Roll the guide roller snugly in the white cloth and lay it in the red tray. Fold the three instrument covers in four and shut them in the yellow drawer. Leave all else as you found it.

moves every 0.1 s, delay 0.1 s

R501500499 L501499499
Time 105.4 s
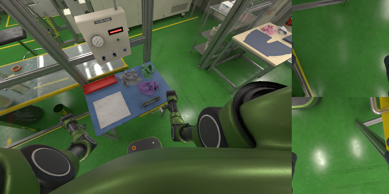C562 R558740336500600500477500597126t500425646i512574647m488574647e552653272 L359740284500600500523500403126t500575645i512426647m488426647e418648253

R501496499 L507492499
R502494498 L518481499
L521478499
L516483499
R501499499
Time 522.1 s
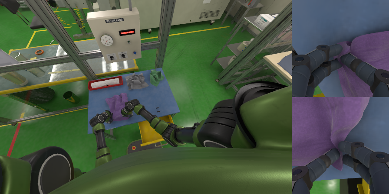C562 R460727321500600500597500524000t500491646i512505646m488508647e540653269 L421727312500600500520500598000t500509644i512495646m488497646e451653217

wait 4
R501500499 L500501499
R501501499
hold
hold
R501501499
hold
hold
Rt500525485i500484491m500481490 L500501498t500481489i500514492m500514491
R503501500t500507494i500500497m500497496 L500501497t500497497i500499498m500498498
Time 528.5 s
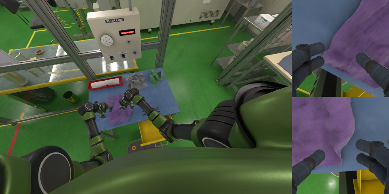C562 R460707334501600500597499523045t500469645i512530647m488531646e536652275 L417707321500600499573501569045t500532645i512469646m488469646e445654232

hold
R497495511501501501500t500505500i500495500m500495500 L496495511501503500500t500495500i500504500m500505500
R494491522502502501500 L491490522502507500500
R490487532504503501500i500495500 L487486532504510501500i500504500m500505500
R490486536504504501500t500504500i500495500m500495500 L486486534504511501500t500495500i500504500m500505500
R489485536504504501500t500504500i500495500m500496500 L486486534504511501500t500495500i500504500m500505500
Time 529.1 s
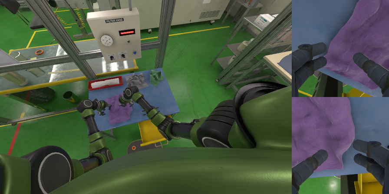C562 R458705341500600503598500521036t500473645i512525647m488526646e532650280 L414704328499600502578499563036t500527645i512473646m488474646e440654241

R490485535504504502500t500504500i500495500m500495500 L486485534504511501500i500504500m500505500
R490485535504503502500t500504500i500495500m500496500 L487486534504511501500t500495500i500504500m500505500
R491486535504503502500t500504500i500495500m500496500 L487486534504511502500t500495500i500504500m500505500
R491487536504504501500t500504500i500495500m500496500 L487488535503509502500i500504500m500505500
R491489536505505501500t500504500i500495500m500496500 L486489535503507502500t500495500i500504500m500505500
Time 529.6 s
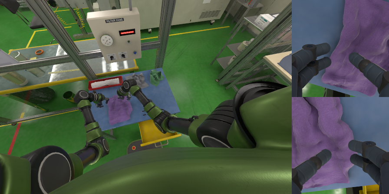C562 R453699356498600508599501516023t500479645i512518647m488520646e527646289 L408699342498600508587498550023t500520645i512478646m488481646e433651254

R491491537505505502500t500504500i500495500m500496500 L486490536503505501500t500495500i500504500m500505500
R492492536505505502500t500504500i500495500m500496500 L487491536503505501500i500504500m500505500
R492491537505505502500t500504500i500495500m500496500 L487491536503505501500t500495500i500504500m500505500
R493491534505505502500t500504500i500495500m500496500 L488491534503505501500t500495500i500504500m500505500
R495494525t500504500i500495500m500496500 L492493524i500504500m500505500
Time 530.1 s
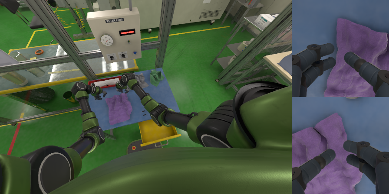C562 R449695372497599514600502509011t500485645i512512647m488515646e522640297 L402696358497599511591497542010t500513645i512484646m488488647e426645268

Rt500504500i500495500m500496500 Lt500495500i500504500m500505500
Rt500504500i500495500m500495500 Lt500495500i500504500m500505500
R501498499t500504500i500496500m500495500 L501498499501500501500t500495500i500504500m500505500
Rt500504500m500495500 Li500504500
Rt500504500m500495500 Li500504500
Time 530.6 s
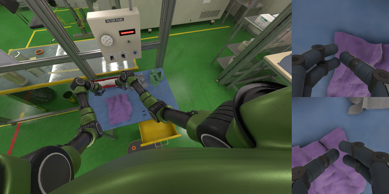C562 R448694377496599517600503507000t500491645i512505647m488509647e521639299 L400694362497599513591497540000t500506645i512489646m488494647e425644270

Rt500503499i500497499m500498499 Li500504500
R501502500t500511495i500490496m500491496 L501502499i500504500
R501508499t500519489i500483491m500485492e499508501 L501508499t500498499i500501500m500503499e499508502
R501517499t500521488i500483491m500484492e500517501 L501517499t500490495i500506497m500509496e499517502
R502526498t500513493i500489494m500490496e500525501 L501526499t500483490i500511494m500514493e499525502
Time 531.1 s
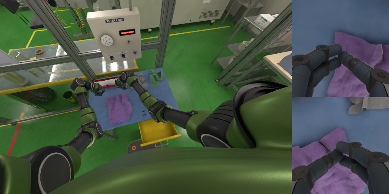C562 R448695377496599517600503507000t500497643i512501646m488502645e521640299 L400695362497599513591497540000t500505645i512494646m488496647e425645270

R501531499t500506497i500494497m500496498e499527501 L501531499t500480488i500514492m500516491e499527502
R501531499t500498501i500499500m500501501e499527501 L501531500t500488493i500508496m500511494e499527502
R501529499t500497501i500501500m500502501e499527502 L501529499t500495498i500503499m500506497e499527502
R501524499e499527501 L501524499t500502501i500497501m500501500e499526502
R501517499e499523501 L501516499m500501500e499523502
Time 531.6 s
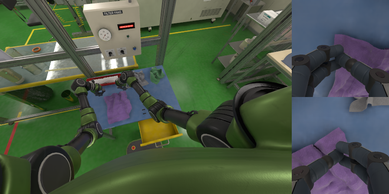C562 R448696376496599517600503507000t500495644i512503646m488504646e521640299 L400696362497599513591497540000t500502643i512495645m488497646e425645270

Rm500501500 L501508499m500501500
hold
Lm500501499
hold
Li500501500
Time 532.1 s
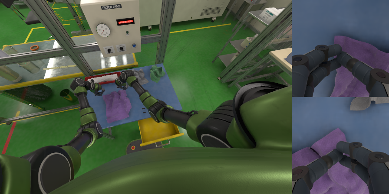C562 R448694377496599517600503507000t500495644i512503646m488505646e521639299 L400694362497599513591497540000t500503644i512493645m488496646e425644270

Rm500499500
R501500500
R500505501499501500500 L502505499499500500500
R498511502498503500500 L502511500498500499500
R496517503498504500500i500499500 L503517500497500499500
R495519503497504500500 L502519500496500499500
R495520503497504500500 L502520500496500499500
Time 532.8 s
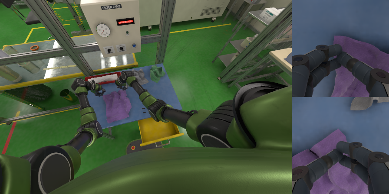C562 R447698378497599515600503504000t500495644i512503646m488504646e519637301 L401698363498599511591498540000t500503644i512494646m488496646e425643272

R496518503497504500500 L502519500496501499500t500500499
R496517503498504500500 L503517500497501499500
R497516502498503500500 L503515499497501500500
R498514501 L502513499498500500500m500501500
R500512500t500509496i500491496m500494497 L501512499
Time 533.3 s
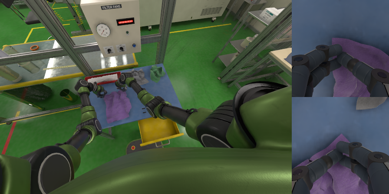C562 R445706379498599511600502498000t500495644i512503646m488504646e516633305 L401706362499600506592499540000t500504643i512494646m488496646e424641275

R500510499t500517490i500484492m500487493 L501510499
R501509499t500522486i500480489m500483490 L501509499t500499500
Rt500520488 Lt500491497i500506498m500508497
Ri500483490m500485492 Lt500483491i500513494m500515493
L501500499t500478486i500517491m500519489
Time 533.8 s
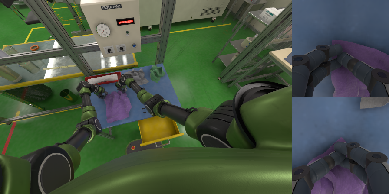C562 R445710379498599511600503498000t500499642i512500645m488501644e515632306 L401710363499600505592499540000t500502643i512495645m488497646e423641276

hold
Lt500481488m500518490
Rm500486492
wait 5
R502500499 L501500499
R502501499 L501501499
R501502499 L501502500
R501503499 L501502500
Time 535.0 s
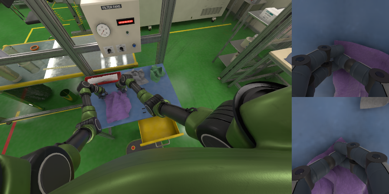C562 R445711379498599511600503498000t500499642i512499645m488501644e515632306 L401711362499600505592499540000t500499642i512497644m488499645e423641276

R501503499
hold
hold
Rm500487493
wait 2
R502502499
R505502500
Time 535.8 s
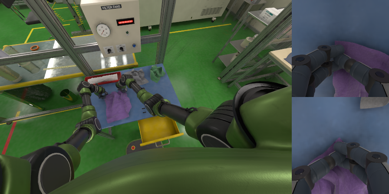C562 R445711380498599511600503498000t500499642i512499645m488501643e514631307 L401711363499600505592499540000t500499642i512497644m488500645e423641277

R508502500
R511501500
R512501500
R512502500
R511502500
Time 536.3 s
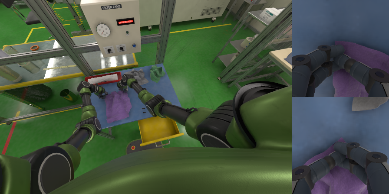C562 R448711380497599511600503498000t500499642i512499645m488500643e517633306 L401711363499600505592499540000t500499642i512497644m488500645e423641276

R511502500
R512502500
R512502500
R512502500
R512502500
